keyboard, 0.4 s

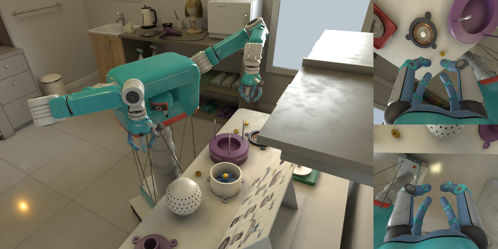R -189 567 739, 0 100 0, -97 0 -24, 28, tips 0 -21 123, 20 0 123, 0 21 123, -21 0 123. L 250 569 1057, 0 100 -1, -53 -1 -85, 29, tips 0 21 123, 21 0 123, 0 -21 123, -21 0 123. Base. Camera 783, -3 55 84, 100 6 0

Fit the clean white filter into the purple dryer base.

R> a1 L> a1 s2 B -37 12 -11.3
